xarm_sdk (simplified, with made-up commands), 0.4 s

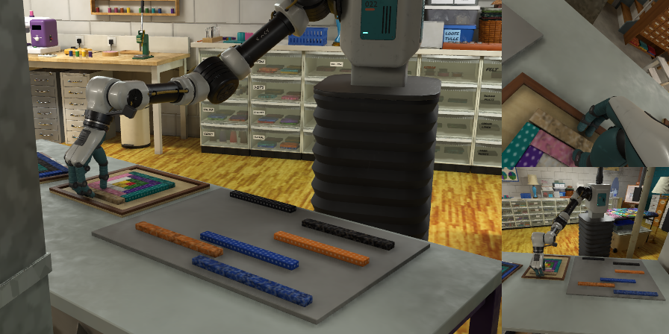R 468 -591 867, -21 10 -97, 89 -40 -24, 26, tips 14 26 124, 24 66 125, 6 66 126, -10 42 58, -22 42 52. Base. Camera 1711 163 1316, -92 -28 -27, -29 96 0
arm.set_servo_cartesian([467.8, -590.7, 867.5, -166.4, -0.3, 65.6])
arm.set_gripper_position(226)
arm.move_thumb(14.0, 25.6, 124.4)
arm.move_index(23.8, 65.9, 125.4)
arm.move_middle(5.9, 66.3, 125.5)
arm.move_ring(-9.8, 42.2, 57.5)
arm.move_little(-21.5, 41.5, 51.8)
base.move(0.0, 0.0, 0.0)

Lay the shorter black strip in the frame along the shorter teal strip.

arm.set_servo_cartesian([467.6, -591.3, 874.3, -166.3, -0.3, 65.6])
arm.set_gripper_position(230)
arm.move_thumb(14.2, 25.7, 124.2)
arm.move_index(23.8, 66.5, 125.5)
arm.move_middle(5.9, 66.8, 125.5)
arm.move_ring(-9.7, 40.6, 64.1)
arm.move_little(-21.7, 40.4, 56.6)
base.move(-0.1, 0.2, 0.0)
